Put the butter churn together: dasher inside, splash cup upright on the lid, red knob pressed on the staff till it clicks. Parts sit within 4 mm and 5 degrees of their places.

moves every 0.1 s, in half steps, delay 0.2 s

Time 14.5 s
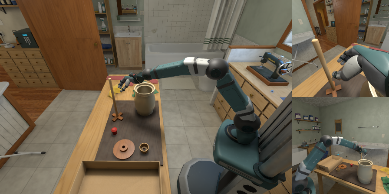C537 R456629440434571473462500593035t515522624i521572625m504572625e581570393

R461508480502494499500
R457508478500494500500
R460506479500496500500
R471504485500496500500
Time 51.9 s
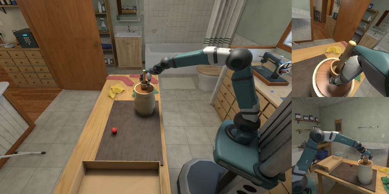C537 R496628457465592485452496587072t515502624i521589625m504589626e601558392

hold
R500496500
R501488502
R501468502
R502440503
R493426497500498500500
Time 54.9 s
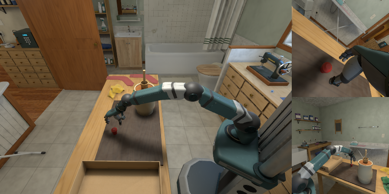C537 R445674402500600500402500519072t515503624i521590625m504591625e557596384

hold
hold
hold
R499508491t501512500i500489500m500488500
R498518482500498500500
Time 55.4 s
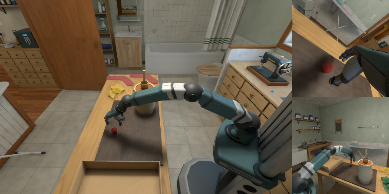C537 R445675402500600500402500519072t515503624i521590625m504591625e557596384

R496532476500496500500t500512500i500489500m500489500
R497542478t500505500i500498500m501499500
R498540487i500498500m500498500
R498528494t500503500i500496500m500497500
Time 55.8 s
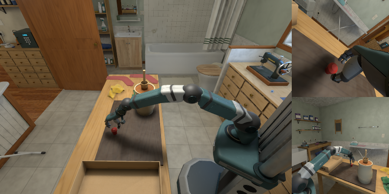C537 R444680398500600500401500517049t515515624i521579626m504579626e556598383

R501514497t500510499i500491499m500494499
Rt500503500i500497500m500498500
Rt500498500i500502500m500501500
Rt500495500i500505500
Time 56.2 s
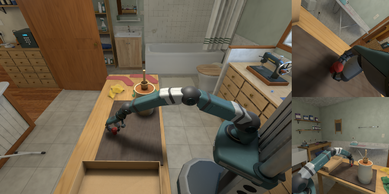C537 R444686397500600500401500517038t515521624i521573625m504575625e554601382

Rt500496500
Rt500505500i500495500m500495500
Rt500505500i500495500
Rt500505500m500495500
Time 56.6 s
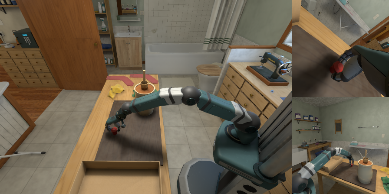C537 R444685397500600500401500517045t515517624i521577625m504577625e554601382

Rt500504500i500495500m500495500
Rt500499500m500495500
Rt500501500i500499500m500499500
Rt500508499i500497499m500499499
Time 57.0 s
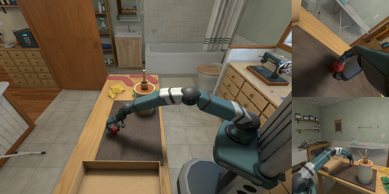C537 R444685397500600500401500517035t515521625i521571626m504570626e554601382

Rt501517496i500494498m500498498
R500498500t501520495i500490497m500495498
R501490502t501517496
R503478505t501517496i499488497m501492498
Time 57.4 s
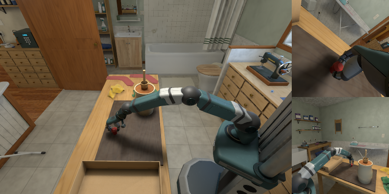C537 R444686397500600500401500517033t515523624i521571625m504571625e554601382

R510452515
R518428524500504500500
R528412534500506500500
R533406543500508500500
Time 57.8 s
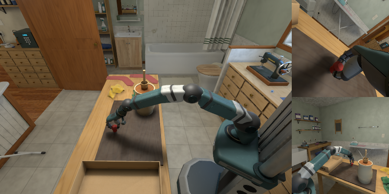C537 R445678399500600500401500517032t515523624i521571625m504571625e556597383

R536404548500508500500
R538406550500508500500
R539408551500510500500
R540410553499510498500
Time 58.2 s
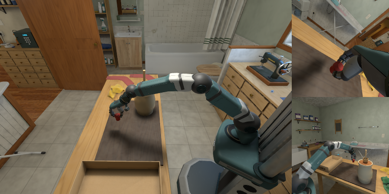C537 R453658408499600500403499523032t515523624i521571625m504571625e564584385

R540410553501510497500
R538410554500508500500
R538410554500510500500
R538408554500510500500
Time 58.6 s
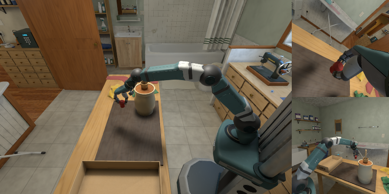C537 R461638419500600500405500530032t515523624i521571625m504571625e573575388

R537408552500510500500
R538408554499510498500
R539410556501510497500
R539414556500510500500
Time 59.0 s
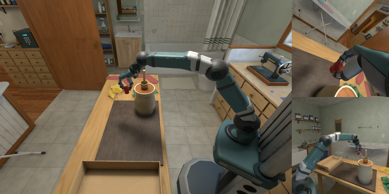C537 R469618430499600500407499537032t515523624i521571625m504571625e580570390

R544418560500512500500
R551422562500512500500
R560434566500514500500
R567446568500514500500
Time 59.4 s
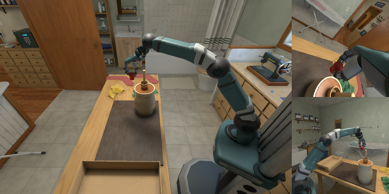C537 R478599442500600500411500545032t515523624i521571625m504571625e583569394

R570462566500514500500
R565478558500514500500
R546492541500510500500t502517496m500493498
R525500524499506498500
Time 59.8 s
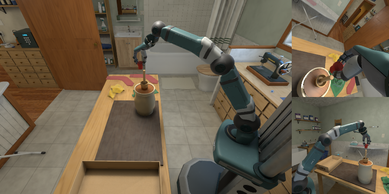C537 R494588457499600500417499556032t515523624i521571625m504571625e590565398

R511502509
hold
hold
R501498502
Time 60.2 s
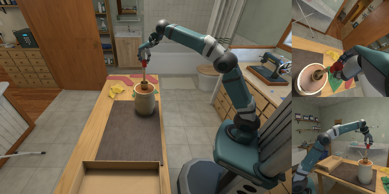C537 R497588460500600500419500558032t516523624i521571625m504571625e592565398

hold
hold
R500500500
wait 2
R499502491500498500500
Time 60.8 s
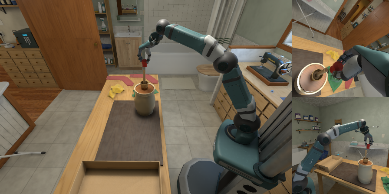C537 R497588461500600500419500558032t516523624i521571625m504571625e592565398

R496506483502496499500
R496514479502494499500
R496522479
R497524485500498500500
R500522493
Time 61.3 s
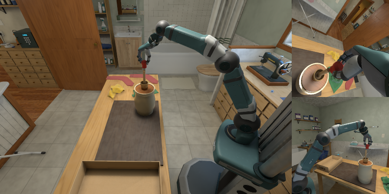C537 R497590458501600500417500556032t516523624i521571625m504571625e593563396

R500522500
R498520501
R500516500
R500512500
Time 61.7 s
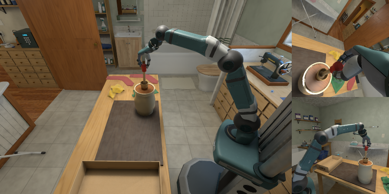C537 R497595456501600500417500555032t516523624i521571625m504571625e594562395

R500506500
hold
hold
Rt500509498i500494499m500496499
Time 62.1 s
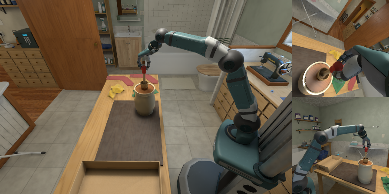C537 R496598456501600500417500555032t516523624i521571625m504571625e595561394

Rt499500500i500499500m500499500
Rt500498500i500502500m500502500
Rt500496500i500504500m500505500
Ri500504500
hold
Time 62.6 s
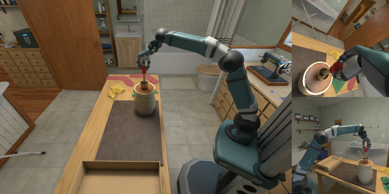C537 R496598456501600500417500555035t515521624i521572625m504571625e595561394

Rt500498500
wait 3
Ri500501500
R500498500
R500494500
R500486500
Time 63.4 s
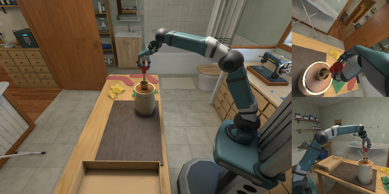C537 R496598456501600500417500555043t515518624i521576625m504576625e595561394

R505476497
R513468491
R523472485
R530488480
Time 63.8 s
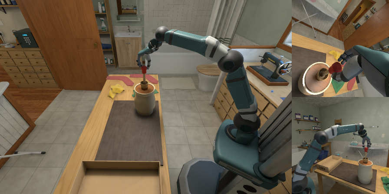C537 R497595456501600500417500555043t515518624i521576625m504576625e595562394

R525506483
R513522491
R503532498500500500500
R500546500m501501500
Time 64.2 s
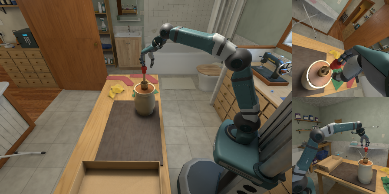C537 R502592452500600500417500555043t515518624i521576625m504576625e600558391

R501556502
R501564502i499500501m501501501
R499566503i499499502m500500502
R493504504499500498500t500498500i499500502m500501502
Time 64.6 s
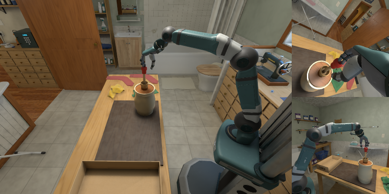C537 R503593451496600503417495555044t515518624i522577624m504577624e603556389

R492504506i499499502
Rm501501501
hold
hold
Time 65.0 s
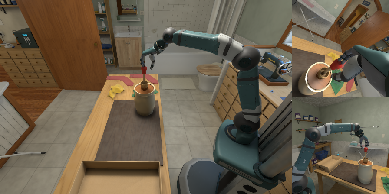C537 R501593452493600505417491555046t515516624i521577626m504577625e605556388

hold
R501504502
Ri500499499
R498502501
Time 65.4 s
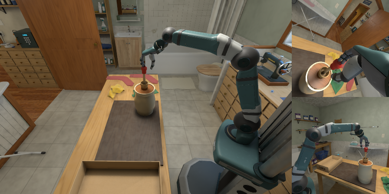C537 R502593451494600504417493555047t515516624i521578626m504578625e604556388

hold
R498508501m499500500
R500516500498500497500
R503526501496500493500i500501500m499500500
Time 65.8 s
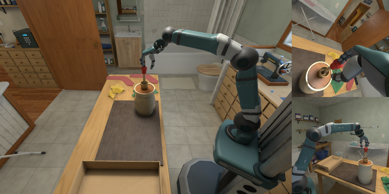C537 R502593452495600504417494555046t515516624i521577625m505578626e604556388

R501540502493500490500
R501548502492500488500
R499556503i501499501
R501558504492500488500m500497502
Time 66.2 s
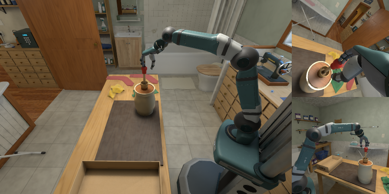C537 R502593451495600503417494555048t515516624i521578625m504579624e603556389

R493504504500500500500t500498500i501500501m500498502
Ri501499501
Ri500500501
Rm500501501
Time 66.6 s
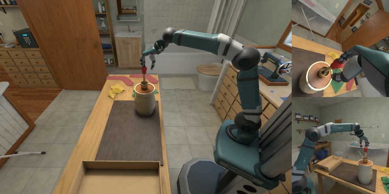C537 R502593451493600505417492555048t515516624i521579625m504579625e604556388

hold
Ri500500499
Ri500501499m499501500
R500502500498500497500t500488500i500513499m499514500
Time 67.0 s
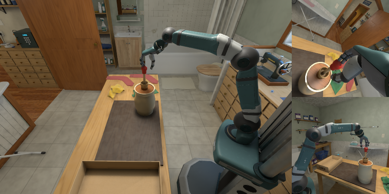C537 R501593452494600504417492555050t515514624i521579626m504579625e604556388

R501494502497500495500t500487500m499518500
R506478506494502492500i500511500m500518500
R514458510492504491500i500504500m500506499
R535454520493508493500m501498500
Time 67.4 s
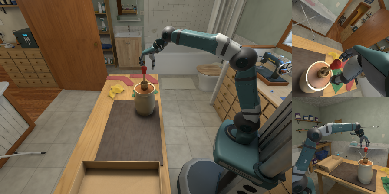C537 R502592452497600503417496555072t515504624i521590625m503593626e603556389

R558468533497512495500m501495500
R573478541499514498500
R573484541500514500500m500498500
R555490533500512500500
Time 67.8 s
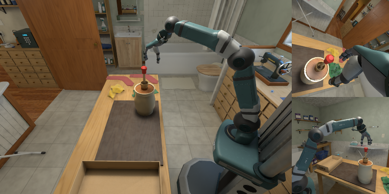C537 R513584458501600499422502562076t515501624i521592625m504593625e605556391

R534494523
R515498512
R506500506499500498500
hold
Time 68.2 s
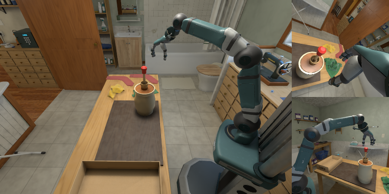C537 R521582463501600499425501567076t515501624i521592625m504592625e608555390

R501500502500500500500
R500500500
hold
hold
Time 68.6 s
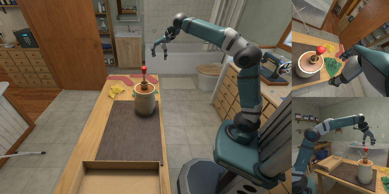C537 R522582463502600499425502567076t515501624i521592625m504592625e608555391

hold
hold
hold
hold
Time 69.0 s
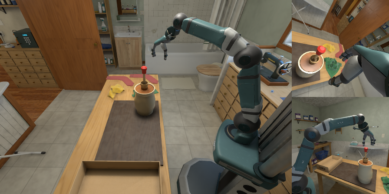C537 R522582463502600499425502567076t515501624i521592625m504592625e608555391

hold
hold
hold
hold
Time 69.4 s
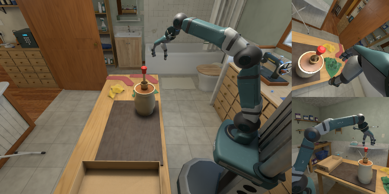C537 R522582463502600499425502567076t515501624i521592625m504592625e608555391

done
